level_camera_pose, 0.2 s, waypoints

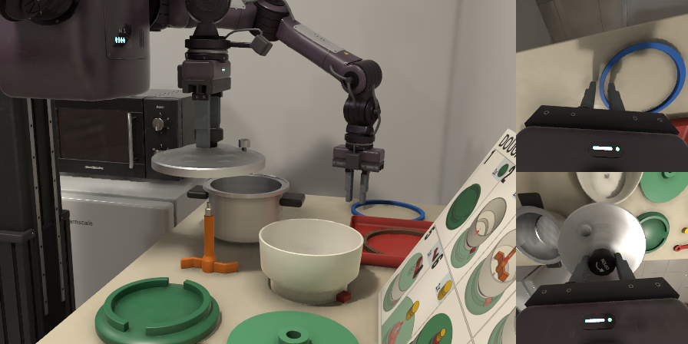R -77 132 792, 0 100 0, -19 0 -98, 47. L 239 330 1145, 0 100 1, 87 0 -49, 22. Base. Camera 357, 0 23 97, 100 -2 0
R481533448500600500481500402047 L560582536500600501587500451022 B500500500

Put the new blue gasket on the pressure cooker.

R481533448500600500481500402037 L560585536500600500587500451000
